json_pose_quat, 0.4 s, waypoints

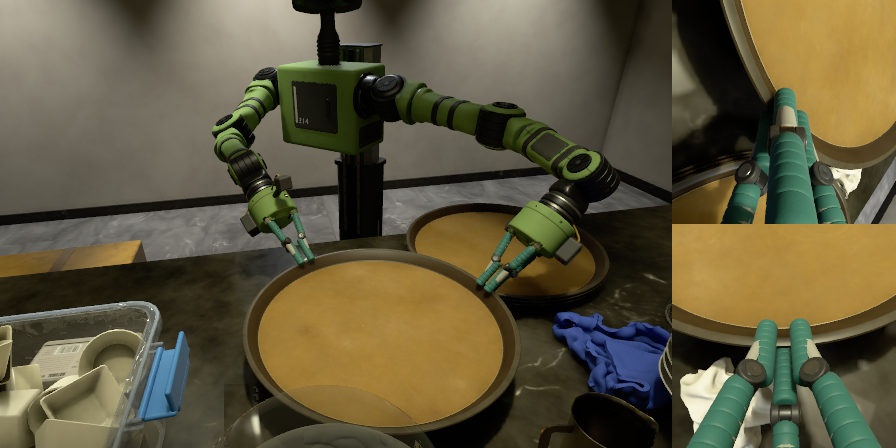R 570 309 931, 26 81 -53, 90 0 44, 11. L 467 615 932, 59 -41 -70, 55 -42 72, 10. Camera 1061 745 1333, -72 -53 -45, -58 82 -3
{"right": {"position": [0.570, 0.309, 0.931], "rotation": [0.171, -0.543, -0.687, -0.452], "gripper": 0.011}, "left": {"position": [0.467, 0.615, 0.932], "rotation": [0.341, 0.823, 0.415, 0.187], "gripper": 0.010}}

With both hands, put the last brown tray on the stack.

{"right": {"position": [0.441, 0.331, 0.952], "rotation": [0.198, -0.495, -0.720, -0.445], "gripper": 0.000}, "left": {"position": [0.304, 0.622, 0.953], "rotation": [0.331, 0.795, 0.464, 0.209], "gripper": 0.000}}
